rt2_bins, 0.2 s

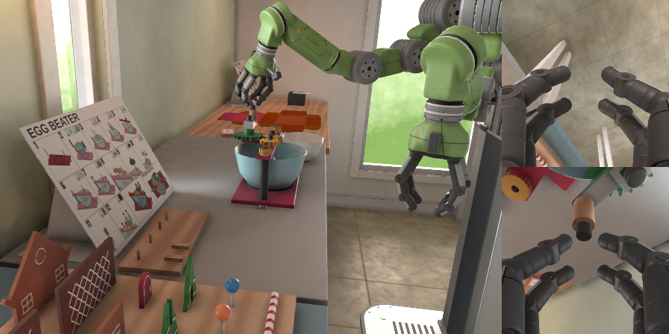R 653 -10 1063, 30 -26 -92, 71 70 3, 24, tips 18 -20 147, 18 20 147, -18 20 147, -18 -20 146. L 243 555 985, 0 0 -100, -91 41 0, 29, tips 19 22 147, 18 -22 147, -18 -22 147, -18 22 146. Base. Camera 450 1303 1269, 14 -94 -31, -99 -16 3

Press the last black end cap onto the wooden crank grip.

0 129 128 124 128 128 128 207 128 128 128 128 128 128 128 128 128 128 128 128 128 128 128 128 128 128 197 128 128 128 128 128 128 128 128 128 128 128 128 128 128 128
